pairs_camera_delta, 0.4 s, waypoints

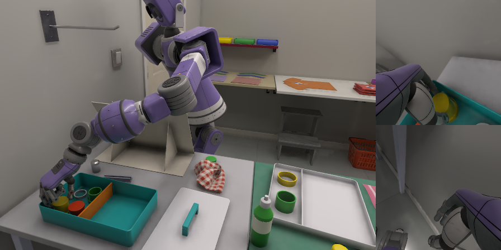R -240 136 1445, 38 83 40, -92 38 8, 30, tips 15 24 124, 21 69 126, 4 69 125, -12 70 122. L -387 228 750, -2 92 40, 74 -26 62, 24, tips 14 -20 124, 14 -73 125, 6 -45 63, -10 -43 55. Base. Camera 1388, 2 -92 -40

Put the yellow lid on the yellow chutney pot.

R: position x=+0 y=+0 z=+0 thumb thumb_x=+0 thumb_y=+0 thumb_z=+0 index index_x=+0 index_y=+0 index_z=+0 middle middle_x=+0 middle_y=-1 middle_z=+0 ring ring_x=+0 ring_y=+0 ring_z=+0 | L: grip=+6 thumb thumb_x=+0 thumb_y=+5 thumb_z=+0 index index_x=+0 index_y=-4 index_z=+0 middle middle_x=+0 middle_y=+0 middle_z=+0 ring ring_x=+0 ring_y=+1 ring_z=+1 | base forward=+0 left=+0 turn_left=+0.0
